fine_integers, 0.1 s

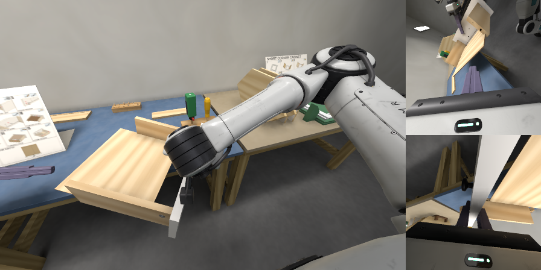R 460 -99 133, 65 -19 -73, 46 87 19, 19. L 527 343 128, 9 -94 -34, -62 22 -76, 0. Base. Camera 152 -26 469, 73 -23 -64, -30 -95 0
46009,-9863,13276,6674,22993,60,1883,52748,34322,12844,8319,-21906,15895,0,0,0,0

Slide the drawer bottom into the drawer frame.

45851,-9763,13624,6885,22985,566,0,53910,30092,12873,6253,-22947,15737,0,16,1,0
